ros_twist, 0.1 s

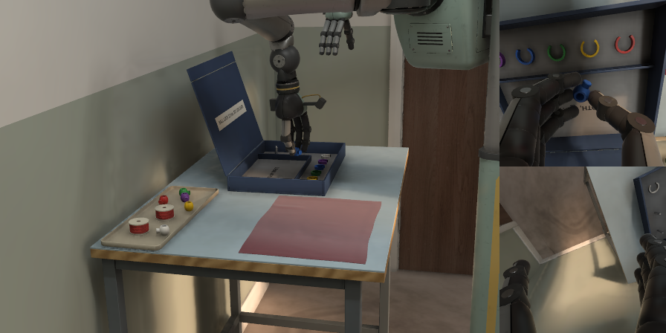R 514 -318 298, 0 0 -100, 0 100 0, 126, tips 0 -75 145, 23 74 147, 0 74 147, -23 74 147. L 410 125 89, -7 -5 -100, -16 99 -4, 15, tips 0 15 144, 23 -11 145, 0 -18 147, -23 -11 144. Base. Camera -499 1568 535, 57 -78 -28, -81 -58 -4

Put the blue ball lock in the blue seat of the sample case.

right_twist: {linear: {x: 0.000, y: -0.004, z: -0.001}, angular: {x: 0.00, y: 0.00, z: 0.00}}
right_gripper: {position: 0.126}
right_thumb: {thumb_x: 0.000, thumb_y: 0.000, thumb_z: 0.000}
right_index: {index_x: 0.000, index_y: 0.000, index_z: 0.000}
right_middle: {middle_x: 0.000, middle_y: 0.000, middle_z: 0.000}
right_ring: {ring_x: 0.000, ring_y: 0.000, ring_z: 0.000}
left_twist: {linear: {x: -0.034, y: -0.274, z: -0.004}, angular: {x: -0.01, y: 0.03, z: 0.97}}
left_gripper: {position: 0.001}
left_thumb: {thumb_x: 0.000, thumb_y: 0.000, thumb_z: 0.000}
left_index: {index_x: 0.000, index_y: 0.000, index_z: 0.000}
left_middle: {middle_x: 0.000, middle_y: 0.000, middle_z: 0.000}
left_ring: {ring_x: 0.000, ring_y: 0.000, ring_z: 0.000}
cmd_vel: {linear: {x: 0.000, y: 0.000}, angular: {z: 0.00}}
